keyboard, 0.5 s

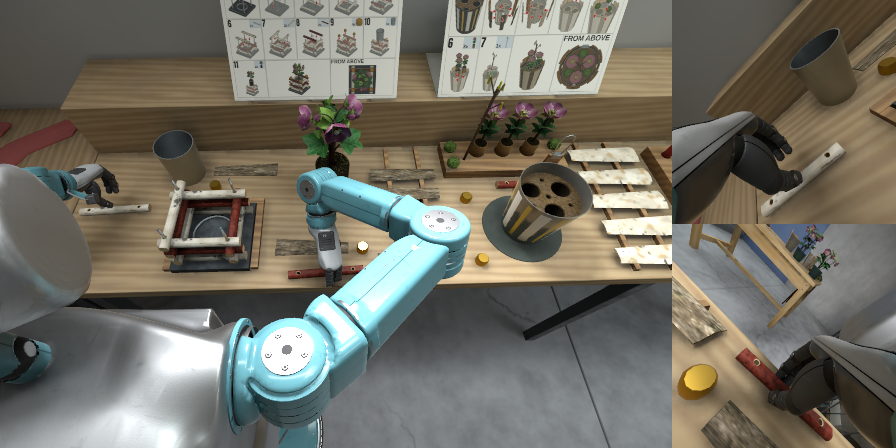R -12 771 331, 1 100 -3, 12 -4 -99, 16, tips 15 32 124, 21 63 125, 4 63 125. L -575 717 510, -1 100 4, 8 4 -100, 27, tips 16 -26 125, 21 -68 125, 4 -68 125. Base. Camera 787, 0 86 51, 100 1 0

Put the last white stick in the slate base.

R> x15 L> a1 f47 s1 x9 thumb 0 -6 1 index 0 5 0 middle 0 5 0
